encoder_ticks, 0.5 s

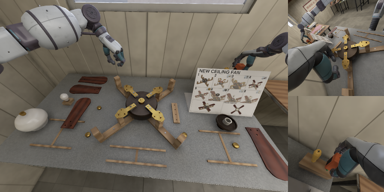R joints 115 49 -91 47 96 -49 -8, 970 -564 197, 0 0 -100, 100 8 0, 62, tips 22 17 153, 33 99 155, 9 99 154. L joints 117 53 -85 83 125 -83 -75, 742 269 277, 0 -1 -100, 25 97 -1, 6, tips 24 -39 133, 26 -78 136, 9 -54 93. Torso joints 430. Base. Camera 216 13 621, 66 11 -75, 16 -99 0
3351,2600,1012,2581,3143,1489,1951,62,22,17,153,33,99,155,9,99,154,3380,2647,1076,2994,3470,1102,1195,6,24,-39,133,26,-78,136,9,-54,93,430,0,0,2048

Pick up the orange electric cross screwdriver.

3340,2600,1014,2582,3139,1499,1951,59,22,19,153,33,97,155,9,97,154,3379,2647,1076,2993,3470,1102,1195,6,24,-39,133,26,-78,136,9,-54,93,430,0,0,2048
